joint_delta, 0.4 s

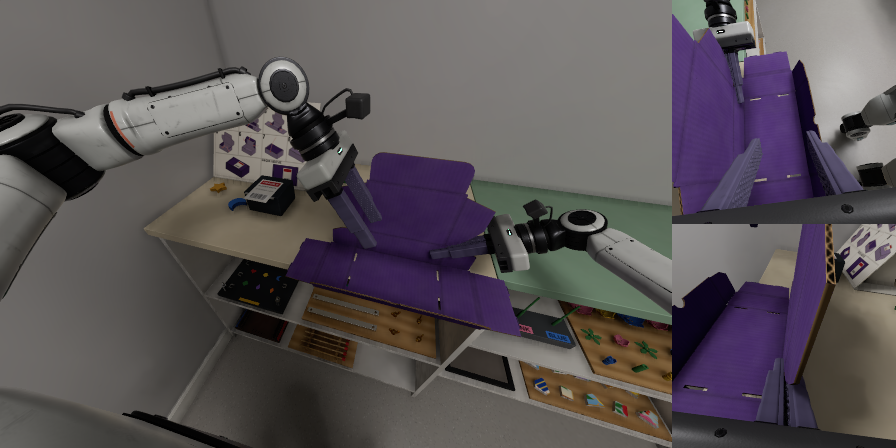R joints 65 40 -71 62 131 -69 -84, 568 -122 906, 1 86 -52, 100 -2 0, 2. L joints 96 39 -83 99 114 -72 -32, 462 38 1045, -1 -54 -84, -100 2 0, 60. Torso joints 352. Base. Head 15 42. Camera 150 22 1328, 72 19 -67, 26 -97 0

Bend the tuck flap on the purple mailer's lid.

R496500500499500503494498 L453565581355637465300500 T502 B500500500 E500500
